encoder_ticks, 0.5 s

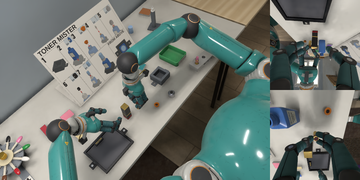R joints 145 32 -76 85 110 -96 -93, 461 87 874, 0 1 -100, -100 1 0, 4, tips 0 -11 145, 12 10 147, -12 10 146. L joints 143 101 -97 106 -32 68 26, 487 208 903, -1 -73 -68, 100 -1 -1, 59, tips 0 39 146, 12 -37 146, -12 -38 146. Torso joints 243. Base. Camera 53 409 1665, 46 -37 -81, -76 -64 -14
3695,2414,1184,3021,3297,961,989,4,0,-11,145,12,10,147,-12,10,146,3670,3200,948,3259,1683,2825,2347,59,0,39,146,12,-37,146,-12,-38,146,243,0,0,2048

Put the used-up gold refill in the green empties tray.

3705,2413,1192,3009,3305,947,985,0,0,-4,142,12,3,144,-12,5,145,3670,3200,949,3260,1684,2826,2347,60,0,39,146,12,-38,146,-12,-38,146,243,0,0,2048
